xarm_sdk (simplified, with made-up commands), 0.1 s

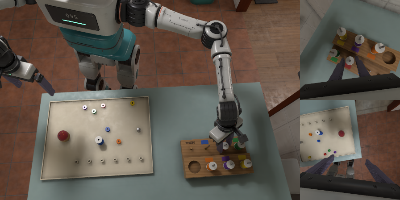R 435 -68 243, 0 0 -100, 0 -100 0, 128. L 429 710 67, 21 26 -94, 78 -62 0, 42. Base. Camera 691 455 1030, -37 -10 -92, -25 97 0
right.set_servo_cartesian([435.3, -67.9, 243.3, -180.0, 0.0, -0.1])
right.set_gripper_position(850)
left.set_servo_cartesian([428.8, 709.7, 66.8, -180.0, -19.4, 51.4])
left.set_gripper_position(277)
base.move(0.0, 0.0, 0.0)

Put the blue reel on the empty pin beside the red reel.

left.set_servo_cartesian([428.8, 709.7, 76.8, -180.0, -19.5, 51.4])
